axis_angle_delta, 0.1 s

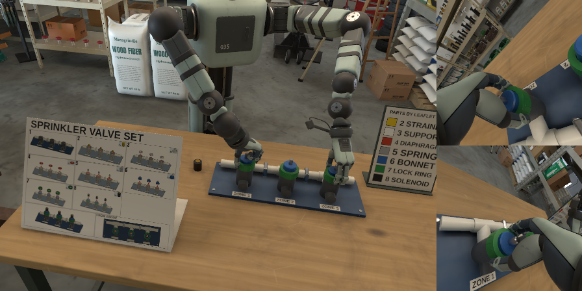R 491 -87 98, -1 0 -100, -24 97 0, 52, tips 14 9 105, 21 74 105, 5 73 105, -9 35 49. L 619 147 95, 0 -1 -100, -97 23 0, 52, tips 15 -5 104, 20 -68 105, 5 -70 105, -9 -36 47. Base. Camera 1172 -448 707, -76 29 -58, 33 94 4

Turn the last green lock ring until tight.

right position: 0.1 0.0 -0.1; rotation: -0.01 -0.01 -1.00 27.7; gripper: 3.8; thumb: 0.0 0.9 -0.1; index: -0.1 -0.5 0.0; middle: 0.0 -0.4 0.0; ring: 0.0 0.0 -0.1
left position: 0.2 0.2 0.1; rotation: 0.00 -0.02 -1.00 27.4; gripper: 3.7; thumb: -0.5 -0.9 0.0; index: 0.0 0.4 0.0; middle: 0.1 0.5 0.0; ring: 0.0 0.0 0.0
base: 0.0 0.0 0.0
